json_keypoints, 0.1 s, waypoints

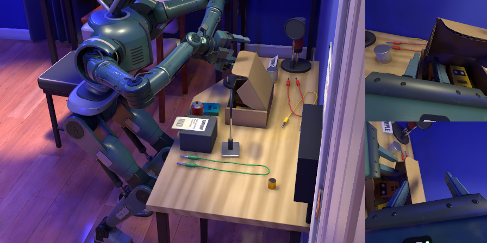R 518 1 1038, 70 64 -33, 41 2 91, 80. L 525 84 922, 95 5 -31, 5 -100 -3, 31. Base. Camera 924 -1704 1848, -30 79 -54, 94 33 -4
{"right": {"points": [434.8, -76.0, 1077.2, 497.7, -0.7, 991.8, 538.9, 1.8, 1083.4]}, "left": {"points": [410.8, 78.2, 959.2, 526.0, 58.6, 921.7, 523.7, 109.9, 923.0]}, "base": [0.0, 0.0, 0.000]}

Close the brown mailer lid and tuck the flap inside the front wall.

{"right": {"points": [434.6, -76.0, 1077.6, 497.7, -1.2, 991.7, 538.8, 1.9, 1083.9]}, "left": {"points": [440.8, 79.9, 950.2, 555.8, 60.2, 912.5, 553.6, 111.4, 913.7]}, "base": [0.4, 0.2, 0.000]}
